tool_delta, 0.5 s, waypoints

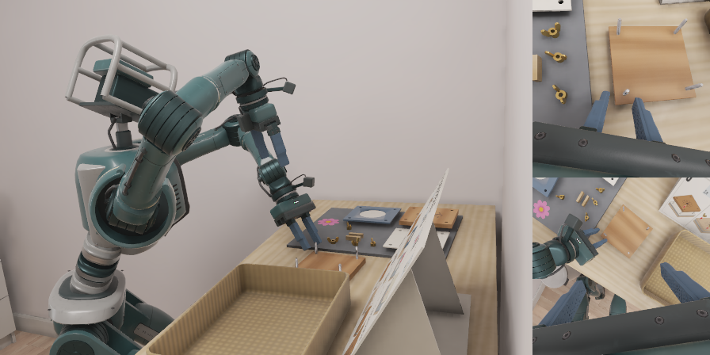R -3 204 1093, 24 97 9, 35 -1 -94, 110. L 75 453 1195, 40 83 -40, -72 2 -69, 34. Base. Camera 493, -2 22 97, 100 9 0

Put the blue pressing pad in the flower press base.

R505496506500500502460 L516492476500500499536 B500500500
